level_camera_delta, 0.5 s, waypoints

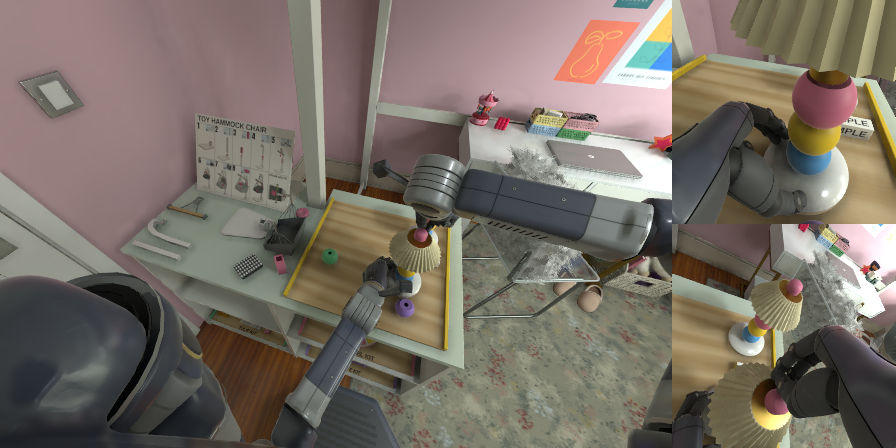R 204 418 356, 0 100 2, 68 -1 73, 0, tips 18 53 117, 23 58 125, 5 51 122, -11 43 56, -22 42 51. L 182 633 345, 65 73 21, 19 11 -98, 61, tips 13 -8 124, 24 -83 125, 8 -85 125, -10 -40 66, -21 -40 59. Base. Camera 679, 1 75 66, 100 -1 0

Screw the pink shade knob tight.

R502504496498484500541t495460507i501515501m501520503r501498508l501497508 L498509500498499502493t505495500i500501500m493502502r500500500l500500500 B500501500
